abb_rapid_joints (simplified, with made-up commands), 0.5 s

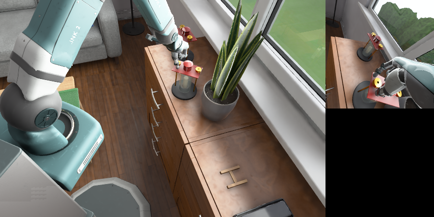R joints 19 39 110 -6 0, 619 -166 164, -2 0 -100, 95 -32 -2, 10, tips 0 28 125, 30 63 126, 7 43 70. Torso joints 763. Base. Camera -90 -353 810, 56 19 -80, 37 -93 3
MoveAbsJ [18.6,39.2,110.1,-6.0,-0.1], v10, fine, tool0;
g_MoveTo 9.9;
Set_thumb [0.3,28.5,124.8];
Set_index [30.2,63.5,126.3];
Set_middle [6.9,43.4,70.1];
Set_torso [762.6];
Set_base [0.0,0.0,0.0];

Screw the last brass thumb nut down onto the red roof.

g_MoveTo 0.0;
Set_thumb [9.1,38.9,124.0];
Set_index [24.8,52.4,123.7];
Set_middle [6.9,43.4,69.3];
Set_base [-0.1,-0.1,0.0];
